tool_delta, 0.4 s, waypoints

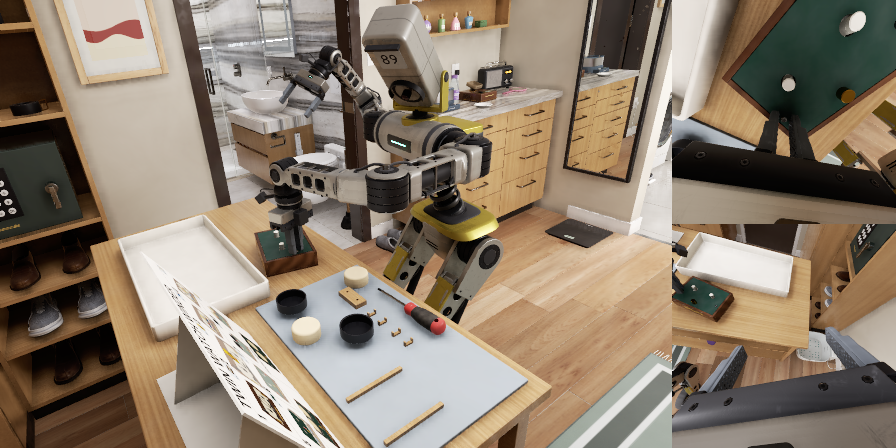R -159 252 1461, -63 68 -38, -72 -33 62, 110. L -150 529 981, 0 100 0, 62 0 78, 16. Base. Camera 1408, -4 43 90, 100 8 0

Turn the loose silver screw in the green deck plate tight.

R500500500 L500500500500501394500 B500500500
